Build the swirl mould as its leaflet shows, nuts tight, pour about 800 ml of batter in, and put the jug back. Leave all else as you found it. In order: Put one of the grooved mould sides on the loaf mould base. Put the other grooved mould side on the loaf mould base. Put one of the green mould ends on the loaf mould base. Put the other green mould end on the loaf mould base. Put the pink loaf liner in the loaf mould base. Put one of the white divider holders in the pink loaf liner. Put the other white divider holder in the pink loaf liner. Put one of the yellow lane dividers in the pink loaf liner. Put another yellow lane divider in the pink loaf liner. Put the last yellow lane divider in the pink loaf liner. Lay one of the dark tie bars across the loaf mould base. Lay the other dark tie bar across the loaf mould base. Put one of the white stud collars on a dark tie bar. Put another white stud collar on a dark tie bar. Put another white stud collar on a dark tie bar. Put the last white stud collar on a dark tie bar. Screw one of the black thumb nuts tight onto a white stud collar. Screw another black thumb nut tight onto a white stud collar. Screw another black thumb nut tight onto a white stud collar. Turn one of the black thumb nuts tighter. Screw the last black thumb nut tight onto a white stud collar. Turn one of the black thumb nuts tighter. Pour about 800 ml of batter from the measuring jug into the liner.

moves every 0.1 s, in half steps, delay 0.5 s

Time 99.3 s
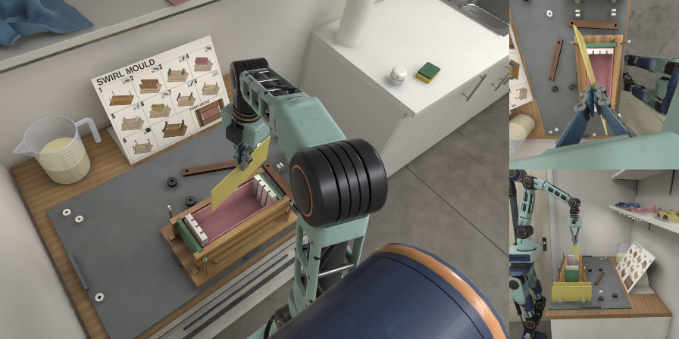C555 R507692387500600502574501433002e532591307

R500506500
hold
hold
hold
R500502503500502500500
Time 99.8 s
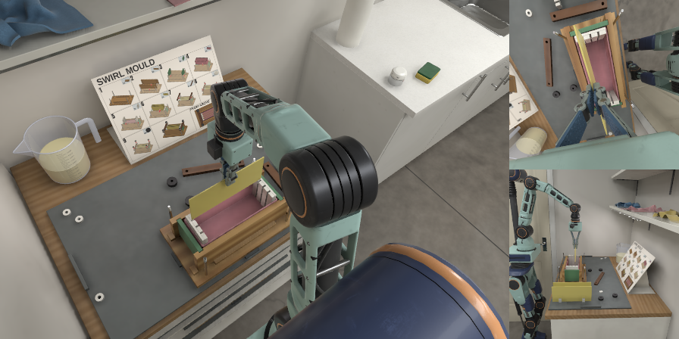C555 R501701382500600501560501420002e529592309

R499506504
R499510504
R500514503
R500520500
R500526500
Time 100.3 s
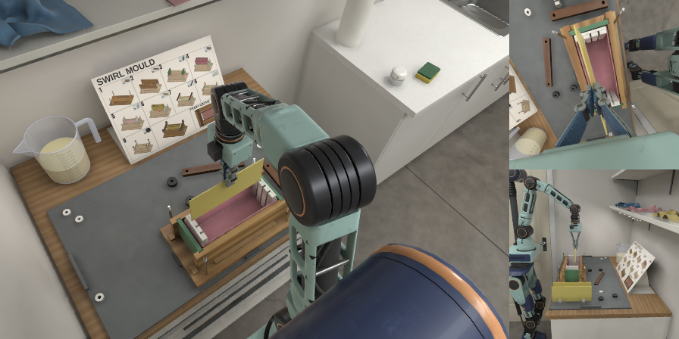C555 R501702382500600501560501420002e529592309

R500538500
R500548500
R500552500
R500552500
R500548500
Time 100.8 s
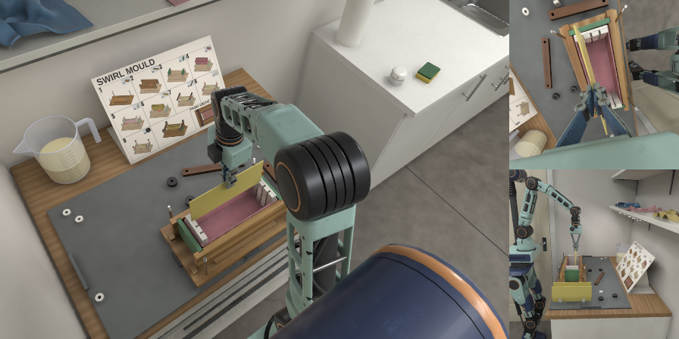C555 R500706383500600501559501419002e528592311

R500544500
R500534500
R500524500
R500518500
R500516500
